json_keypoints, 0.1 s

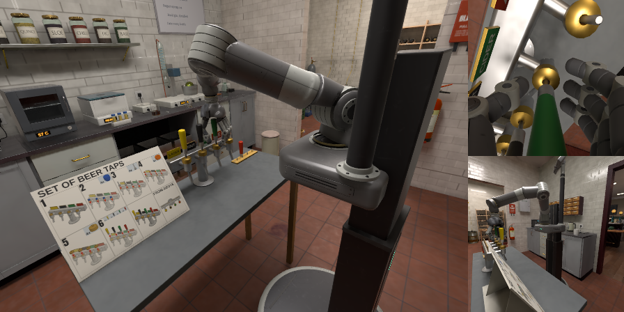R 581 51 1032, -1 0 -100, -87 -50 1, 45, tips 0 -35 176, 30 33 178, 0 34 178, -30 32 178. Base. Camera -190 668 1392, 66 -62 -42, -70 -71 -6
{"arm": {"points": [582.2, 51.7, 1151.9, 609.4, 67.6, 1031.6, 553.2, 35.2, 1032.1], "thumb": [0.0, -34.7, 176.0], "index": [30.3, 32.6, 177.7], "middle": [0.0, 33.5, 178.0], "ring": [-30.3, 32.1, 177.7]}, "base": [0.0, 0.0, 0.000]}

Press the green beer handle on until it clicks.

{"arm": {"points": [582.0, 51.9, 1143.1, 610.0, 67.9, 1023.0, 552.9, 35.1, 1023.3], "thumb": [0.0, -35.4, 176.1], "index": [30.3, 33.3, 177.6], "middle": [0.0, 34.0, 178.0], "ring": [-30.3, 32.3, 177.5]}, "base": [-0.1, 0.0, 0.000]}
